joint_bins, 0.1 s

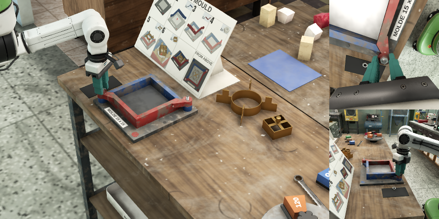R joints -84 54 89 108 -55 -102 -140, 693 151 70, 0 0 -100, -87 -50 0, 26. Torso joints 527. Base. Camera 30 -1167 1164, 44 63 -63, 81 -58 -1

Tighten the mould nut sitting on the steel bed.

128 128 128 128 128 128 128 0 128 128 128 128
